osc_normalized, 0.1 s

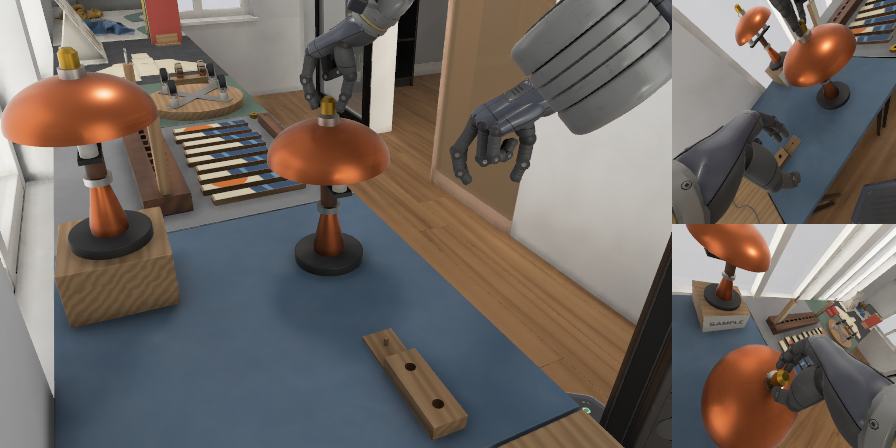R 552 28 1082, 4 3 -100, 95 -31 3, 28, tips 14 25 124, 24 66 126, 6 69 125, -10 43 56, -22 41 51. L 295 142 1033, 0 0 -100, -98 -20 0, 55, tips 15 -12 124, 24 -82 126, 6 -82 126, -10 -40 66, -22 -39 59. Base. Camera 379 851 1348, 16 -85 -51, -98 -19 0

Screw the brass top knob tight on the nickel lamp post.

[-0.004, 0.002, 0.000, 0.000, 0.011, 0.210, 0.32, 0.000, 0.000, 0.000, 0.000, 0.000, 0.000, 0.000, 0.000, 0.000, 0.000, -0.004, 0.025, 0.006, -0.008, 0.023, 0.000, 0.000, 0.000, 0.000, 0.000, 0.000, -0.16, 0.000, 0.000, 0.000, 0.000, 0.000, 0.000, 0.000, 0.000, 0.000, 0.000, 0.000, 0.000, 0.000, 0.000, 0.000, 0.000, 0.000, 0.000]
